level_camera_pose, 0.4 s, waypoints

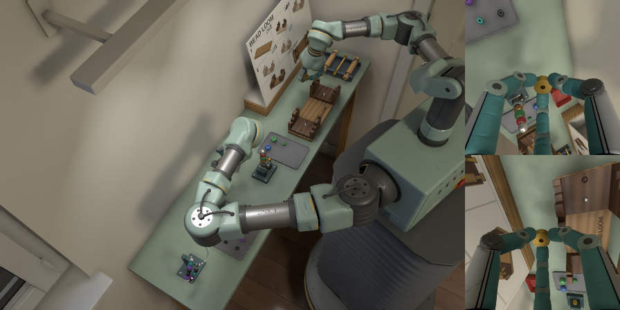R 154 1185 1129, -15 98 16, 25 19 -95, 19, tips 0 -18 146, 14 8 146, -15 9 146. L -128 1145 745, -28 93 24, -88 -35 31, 18, tips 0 17 146, 14 -9 146, -16 -9 146. Base. Camera 1309, -9 83 55, 99 11 0
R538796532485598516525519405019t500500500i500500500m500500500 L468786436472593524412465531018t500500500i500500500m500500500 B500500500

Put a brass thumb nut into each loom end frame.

R553795529496600504543505410003t500511495i489493494m513491492 L497781457481592533405474518004t500489494i485508492m517509491
